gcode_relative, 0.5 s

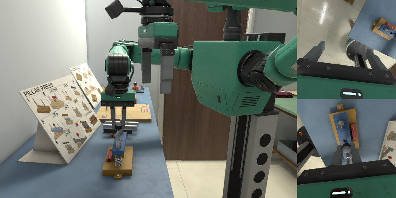R 565 91 150, 0 -2 -100, 96 -29 1, 22. L 539 375 348, 0 0 -100, 0 -100 0, 110. Base. Camera 707 829 431, -31 -92 -24, -95 32 2

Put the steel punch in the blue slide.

T1 G91 G1 X-1.9 Y2.1 Z-14.3 A0.0 B0.0 C0.0 S0.0
